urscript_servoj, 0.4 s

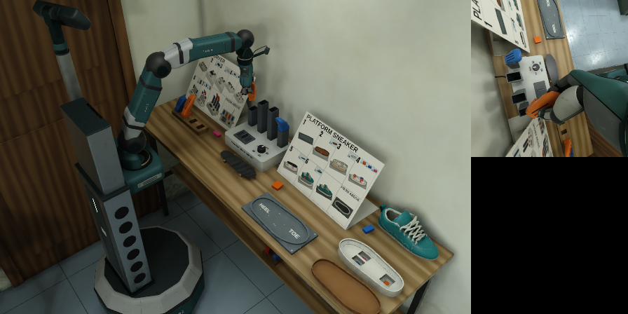R joints 14 21 71 88 132, 594 -118 326, 50 34 -80, -66 -45 -60, 22, tips 15 28 124, 21 65 126, 4 66 125. Torso joints 529. Base. Camera -479 -1397 1370, 46 60 -66, 78 -62 -2
servoj([0.2444, 0.3662, 1.2380, 1.5328, 2.2955])
rq_move(195)
set_thumb([0.015, 0.028, 0.124])
set_index([0.021, 0.065, 0.126])
set_middle([0.004, 0.066, 0.125])
set_torso([0.529])
set_base([0.000, 0.000, 0.0000])

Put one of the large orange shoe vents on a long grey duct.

servoj([0.3240, 0.5381, 0.9551, 1.6461, 2.7843])
rq_move(235)
set_thumb([0.016, 0.043, 0.120])
set_index([0.020, 0.054, 0.122])
set_middle([0.004, 0.061, 0.123])
set_base([0.000, 0.000, -0.0001])
